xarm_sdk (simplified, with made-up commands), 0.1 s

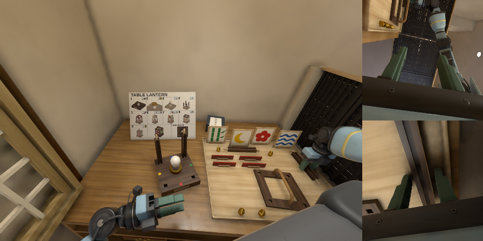R 319 -757 870, -2 0 -100, -34 -94 0, 38. L 294 -81 1007, -7 -100 1, 0 1 100, 52. Base. Camera 106 -27 1453, 78 -25 -57, -30 -95 0
right.set_servo_cartesian([318.8, -757.0, 870.4, 179.9, 0.9, -19.6])
right.set_gripper_position(297)
left.set_servo_cartesian([294.0, -81.5, 1007.3, 89.7, -0.2, -4.1])
left.set_gripper_position(399)
base.move(0.0, 0.0, 0.0)

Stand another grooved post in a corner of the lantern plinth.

right.set_servo_cartesian([318.8, -757.0, 871.4, 179.8, 0.9, -19.7])
right.set_gripper_position(3)
left.set_servo_cartesian([294.2, -81.5, 1007.0, 89.7, -0.2, -4.1])
base.move(-0.1, 0.2, 0.0)
